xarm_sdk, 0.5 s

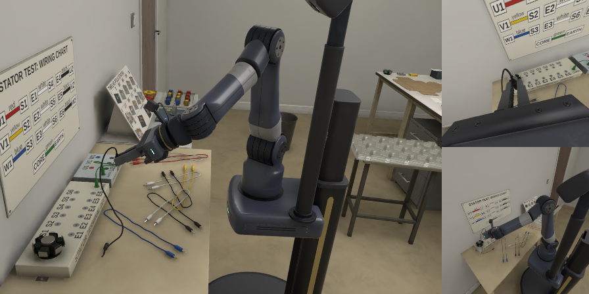R 480 322 326, 85 -4 -52, -5 -100 0, 10. Base. Camera 274 1225 794, -4 -91 -42, -100 2 7
arm.set_servo_cartesian([479.7, 321.7, 326.2, 179.9, -58.6, -2.5])
arm.set_gripper_position(78)
base.move(0.0, 0.0, 0.0)

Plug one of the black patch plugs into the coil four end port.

arm.set_servo_cartesian([519.1, 258.3, 221.7, 179.5, -56.5, -16.7])
arm.set_gripper_position(4)
base.move(0.1, 0.1, 0.0)
